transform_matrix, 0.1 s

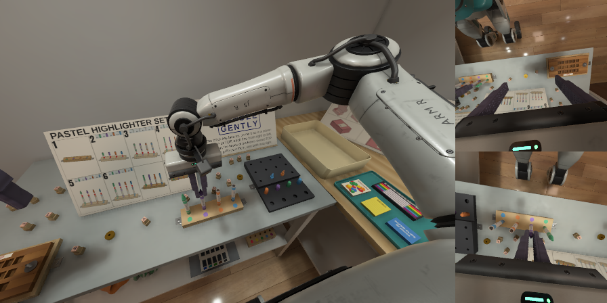R 427 -35 903, 0 1 -100, 2 100 1, 11. L 380 315 1093, 0 0 -100, 0 100 0, 128. Base. Head -19 42. Camera 149 -27 1312, 70 -24 -67, -33 -95 0
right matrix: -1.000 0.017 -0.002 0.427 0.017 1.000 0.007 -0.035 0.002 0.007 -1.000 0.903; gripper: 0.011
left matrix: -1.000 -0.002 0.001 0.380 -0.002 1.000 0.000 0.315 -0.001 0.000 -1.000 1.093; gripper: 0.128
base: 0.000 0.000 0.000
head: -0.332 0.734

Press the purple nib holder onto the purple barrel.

right matrix: -1.000 0.017 -0.002 0.426 0.017 1.000 0.006 -0.036 0.002 0.006 -1.000 0.895; gripper: 0.000
head: -0.329 0.733
